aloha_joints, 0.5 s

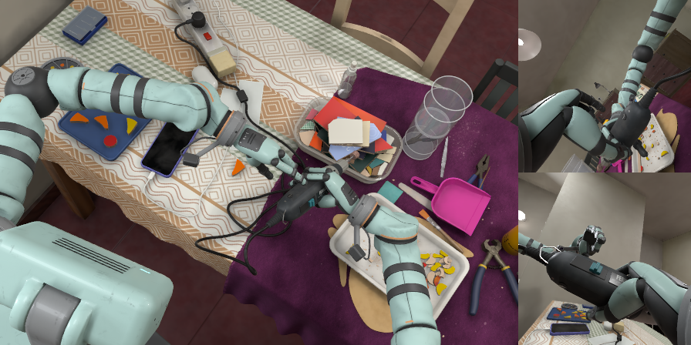R joints 79 48 -74 70 -11 69 83, 556 -25 185, -39 81 -45, 37 58 73, 13, tips 12 14 106, 21 47 104, 5 32 91. L joints 80 58 -56 106 123 -30 -27, 528 -11 249, 19 -58 -79, -12 79 -61, 45, tips 13 0 104, 13 -78 105, 5 -37 62. Torso joints 170. Base. Camera 126 -202 1155, 38 23 -90, 63 -77 7
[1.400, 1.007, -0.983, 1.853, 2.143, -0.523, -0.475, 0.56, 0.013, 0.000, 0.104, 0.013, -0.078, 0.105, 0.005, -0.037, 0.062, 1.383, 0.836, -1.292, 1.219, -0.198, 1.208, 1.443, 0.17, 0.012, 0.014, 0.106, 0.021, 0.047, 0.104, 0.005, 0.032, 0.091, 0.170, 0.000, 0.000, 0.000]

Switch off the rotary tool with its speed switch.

[1.618, 0.960, -1.239, 1.796, 1.986, -0.473, -0.193, 0.56, 0.013, 0.000, 0.105, 0.013, -0.078, 0.105, 0.005, -0.037, 0.062, 1.387, 0.841, -1.293, 1.226, -0.198, 1.202, 1.449, 0.00, 0.015, 0.029, 0.105, 0.017, 0.033, 0.099, 0.005, 0.029, 0.087, 0.170, 0.000, 0.000, 0.000]
